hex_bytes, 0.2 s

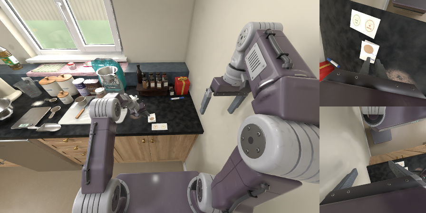R 239 329 305, 0 100 0, -100 0 -3, 110. L -105 662 561, 41 87 28, -88 46 -13, 20. Camera 1608, 0 71 71, 100 0 0

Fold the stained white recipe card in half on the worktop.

8008018008008008000007CE8017D6657887853EB7
